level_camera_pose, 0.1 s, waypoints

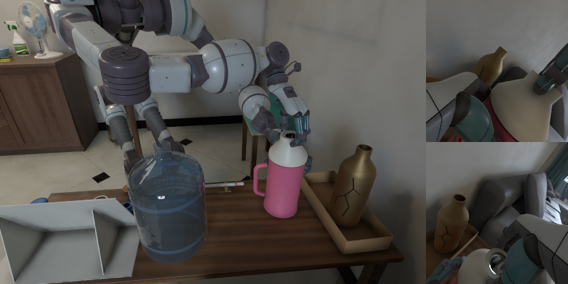R 244 388 709, 3 100 2, 30 1 -95, 54, tips 21 19 153, 30 94 155, 6 94 154. L 249 511 726, -28 33 -90, -95 0 30, 110, tips 21 9 153, 29 -122 155, 5 -122 155. Camera 696, -1 50 87, 100 2 0
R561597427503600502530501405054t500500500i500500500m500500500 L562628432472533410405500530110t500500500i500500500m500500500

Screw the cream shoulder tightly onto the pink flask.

R561597427502600499445500416039t504538491i499476494m501488497 L562628432473534410404500529096t499463504i499527502m500515500
